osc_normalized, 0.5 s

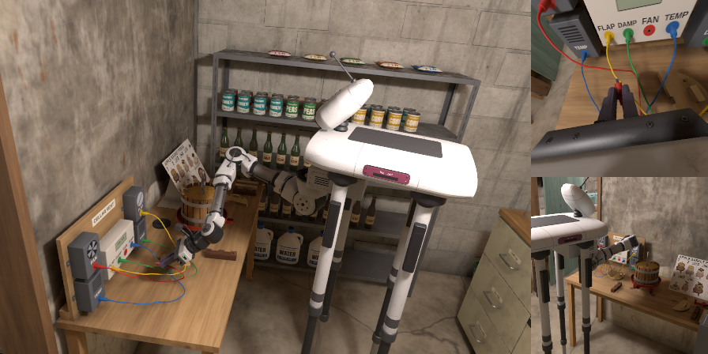R 670 361 125, 69 39 -61, 48 -87 -1, 11. Base. Camera -39 1241 993, 33 -85 -41, -92 -39 9

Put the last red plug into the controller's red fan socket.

[0.565, -0.153, -0.083, -0.174, 0.368, -0.289, 1.00, 0.000, 0.000, 0.000]
